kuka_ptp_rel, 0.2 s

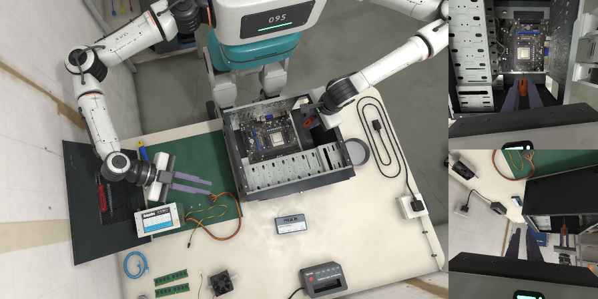R joints 80 77 -80 87 141 -61 -70, 531 -305 1020, 36 77 -53, -91 42 0, 16. L joints 112 30 -118 115 -77 66 -5, 384 106 897, -2 -3 -100, -99 -15 3, 20. Torso joints 346. Base. Camera 609 -260 1802, -22 5 -97, 25 97 -1

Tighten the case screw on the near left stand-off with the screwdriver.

L: PTP_REL {A1 2.94, A2 -1.31, A3 -2.47, A4 3.96, A5 0.84, A6 -2.46, A7 25.49}
L: GRIP(0.0)
